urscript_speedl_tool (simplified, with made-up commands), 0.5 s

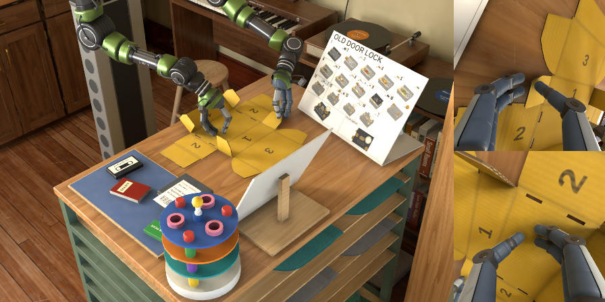R -71 1137 1633, 18 97 -17, -95 22 24, 15, tips 0 -17 145, 12 16 146, -12 15 146. L 148 1133 1717, -6 88 -46, -50 -43 -75, 15, tips 0 17 146, 12 -16 147, -12 -14 146. Base. Camera 1160, -2 60 80, 100 4 0

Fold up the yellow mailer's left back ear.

right: speedl(in_tool([0.000, 0.000, 0.000, 0.00, 0.00, 0.00]), a=5)
right: rq_move(193)
right: set_thumb([0.000, 0.000, 0.000])
right: set_index([0.000, 0.000, 0.000])
right: set_middle([0.000, 0.000, 0.000])
left: speedl(in_tool([-0.011, 0.092, -0.024, 0.00, 0.00, 0.00]), a=5)
left: rq_move(224)
left: set_thumb([0.000, 0.000, 0.000])
left: set_index([0.000, 0.000, 0.000])
left: set_middle([0.000, 0.000, 0.000])
set_base([0.000, 0.000, 0.000])
